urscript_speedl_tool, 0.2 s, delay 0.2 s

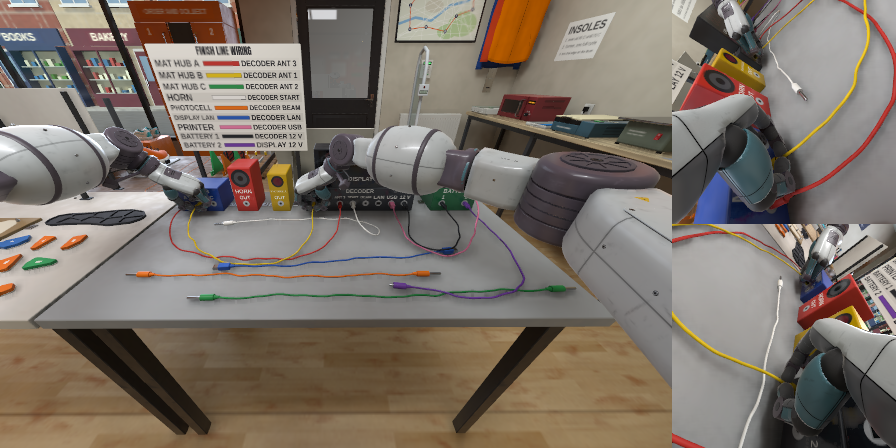R -78 374 672, 1 95 30, -99 -3 14, 0, tips 25 45 133, 28 66 134, 9 54 82. L -474 375 671, -5 95 30, -99 -2 -13, 0, tips 26 -47 132, 28 -68 134, 9 -54 83. Base. Head 0 33. Camera 398, 0 54 84, 100 0 0

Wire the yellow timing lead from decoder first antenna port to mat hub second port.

speedl(in_tool([-0.002, 0.000, 0.000, 0.00, 0.00, 0.00]), a=5) # right
rq_move(255) # right
set_thumb([0.000, 0.000, 0.000]) # right
set_index([0.000, 0.000, 0.000]) # right
set_middle([0.000, 0.003, -0.006]) # right
speedl(in_tool([-0.003, 0.001, 0.000, 0.00, 0.00, 0.00]), a=5) # left
rq_move(255) # left
set_thumb([0.000, 0.000, 0.000]) # left
set_index([0.000, 0.000, 0.000]) # left
set_middle([0.000, -0.005, -0.003]) # left
set_base([0.000, 0.000, 0.00])
set_head([0.00, 0.00])
